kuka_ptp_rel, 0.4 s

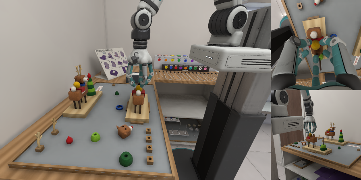R joints -18 23 127 0 31 81, 453 127 1058, 0 0 -100, 44 -90 0, 44, tips 0 -31 147, 28 -9 147, 17 24 147, -18 25 147, -29 -9 147. Torso joints 860. Base. Camera 444 677 1249, 4 -92 -39, -100 -6 3

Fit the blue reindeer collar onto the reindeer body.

PTP_REL {A1 8.07, A2 8.63, A3 -14.38, A4 5.82, A5 9.64, A6 -34.99}
GRIP(50.4)
